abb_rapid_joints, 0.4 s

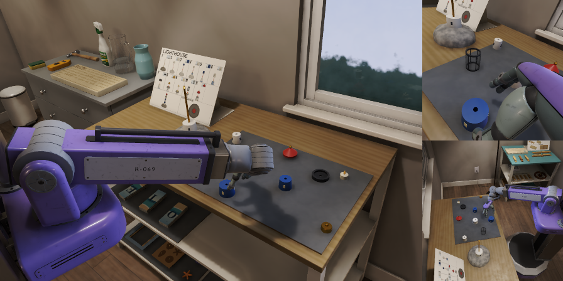R joints 22 75 21 46 -80 -60, 522 -28 873, -28 37 -88, 80 60 0, 72, tips 15 4 122, 24 91 123, 6 91 123, -9 32 78, -18 32 70. Torso joints 676. Camera 23 -703 1565, 45 71 -54, 81 -58 -9
MoveAbsJ [22.0,74.7,21.3,46.1,-80.1,-60.3], vmax, fine, tool0;
g_MoveTo 72.0;
Set_thumb [15.1,4.0,121.7];
Set_index [24.0,90.9,122.6];
Set_middle [6.0,91.1,123.0];
Set_ring [-8.5,31.5,78.4];
Set_little [-18.0,31.9,69.9];
Set_torso [675.9];

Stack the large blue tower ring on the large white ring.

MoveAbsJ [21.1,72.3,15.8,46.5,-78.1,-61.7], vmax, fine, tool0;
g_MoveTo 62.5;
Set_thumb [15.1,8.0,121.7];
Set_index [24.0,85.6,122.6];
Set_middle [6.0,86.1,123.0];
Set_ring [-8.4,31.4,77.6];
Set_little [-17.8,32.1,70.5];
